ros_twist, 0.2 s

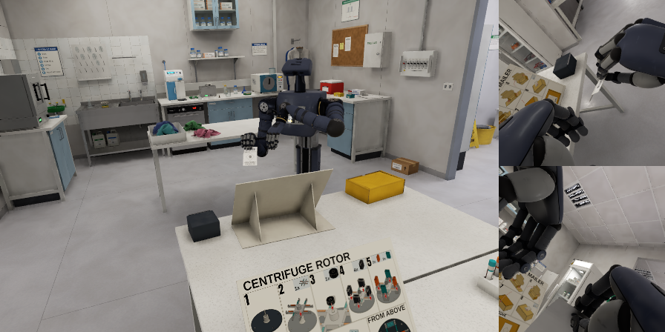R 519 -102 242, 79 39 -47, 42 21 88, 0, tips 15 40 123, 21 51 125, 4 51 125, -13 47 120, -27 49 110. L 439 1 243, 0 0 -100, -99 16 0, 39, tips 15 -20 124, 21 -74 125, 4 -74 125, -13 -74 122, -27 -76 109. Base. Camera 1922 775 726, -80 -50 -34, -52 85 -5

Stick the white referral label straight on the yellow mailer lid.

right_twist: {linear: {x: 0.001, y: 0.003, z: 0.000}, angular: {x: 0.00, y: 0.00, z: 0.00}}
right_gripper: {position: 0.000}
right_thumb: {thumb_x: 0.000, thumb_y: 0.000, thumb_z: 0.000}
right_index: {index_x: 0.000, index_y: 0.000, index_z: 0.000}
right_middle: {middle_x: 0.000, middle_y: 0.000, middle_z: 0.000}
right_ring: {ring_x: 0.000, ring_y: 0.000, ring_z: 0.000}
right_little: {little_x: 0.000, little_y: 0.000, little_z: 0.000}
left_twist: {linear: {x: 0.000, y: 0.000, z: 0.000}, angular: {x: 0.00, y: 0.00, z: 0.00}}
left_gripper: {position: 0.039}
left_thumb: {thumb_x: 0.000, thumb_y: 0.000, thumb_z: 0.000}
left_index: {index_x: 0.000, index_y: 0.000, index_z: 0.000}
left_middle: {middle_x: 0.000, middle_y: 0.000, middle_z: 0.000}
left_ring: {ring_x: 0.000, ring_y: 0.000, ring_z: 0.000}
left_little: {little_x: 0.000, little_y: 0.000, little_z: 0.000}
cmd_vel: {linear: {x: -0.008, y: 0.000}, angular: {z: 0.51}}
